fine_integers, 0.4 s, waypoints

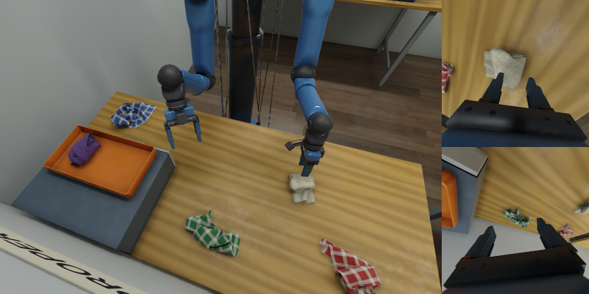R 447 -339 248, 52 3 -85, -20 98 -9, 87. L 555 105 83, 25 -6 -97, -94 25 -25, 49. Base. Camera 900 -262 885, -54 5 -84, 16 99 -4
44662,-33926,24766,-2950,25737,-388,8727,55494,10512,8267,-18100,23499,-2952,4891,0,0,0

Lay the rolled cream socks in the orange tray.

46791,-25053,21912,-5520,26206,759,8727,55980,10252,7297,-18523,23112,-2995,4890,3,-14,-2
